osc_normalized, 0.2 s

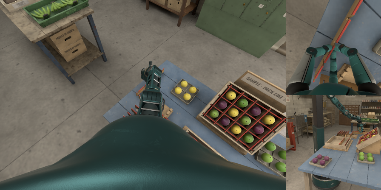R 641 -60 49, 16 -16 -98, -70 -72 0, 6, tips 0 -13 153, 9 5 153, -9 5 153. Base. Camera 94 -1 868, 47 -1 -88, -1 -100 0

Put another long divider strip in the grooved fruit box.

[0.000, 0.000, 0.000, 0.000, 0.000, 0.000, 1.00, 0.000, 0.043, -0.012, -0.028, -0.015, -0.020, 0.049, -0.025, -0.021, 0.000, 0.000, 0.000]
